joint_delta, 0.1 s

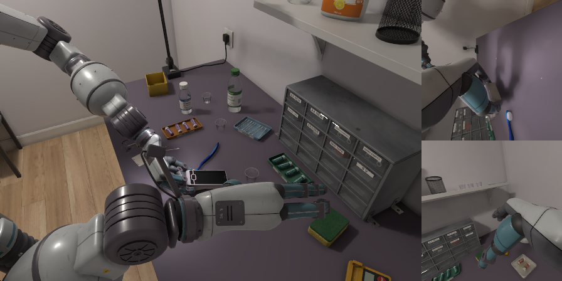R joints 6 1 6 135 4 -53 46, 611 -223 299, 70 41 -59, 68 -63 37, 119, tips 21 -14 152, 30 130 154, 6 130 155. L joints 40 57 -74 118 18 -15 -36, 506 91 40, 76 -16 -63, 20 98 0, 37, tips 22 -19 153, 21 -97 155, 9 -56 78. Torso joints 546. Camera 412 -498 703, 21 73 -65, 95 -31 -3

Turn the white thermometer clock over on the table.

R500501501499501500500500t500500500i500500500m500500500 L555496497544588383553485t502462491i506538490m500500500
